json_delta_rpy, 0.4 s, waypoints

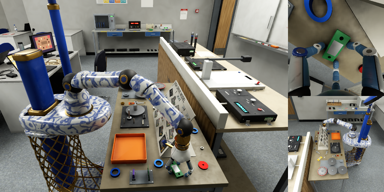R 643 -214 815, 1 0 -100, 89 46 0, 66, tips 0 -41 147, 35 20 147, -36 21 147. Base. Camera 557 -789 1512, -12 87 -47, 99 14 0

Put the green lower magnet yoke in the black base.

{"arm": {"position": {"x": 0.0, "y": -0.1, "z": -1.2}, "rotation": {"roll": -0.2, "pitch": 0.0, "yaw": 0.0}, "grip": 0.27, "thumb": {"thumb_x": 0.0, "thumb_y": 11.6, "thumb_z": -0.4}, "index": {"index_x": -9.2, "index_y": -5.1, "index_z": -0.5}, "middle": {"middle_x": 10.2, "middle_y": -5.8, "middle_z": -0.4}}}
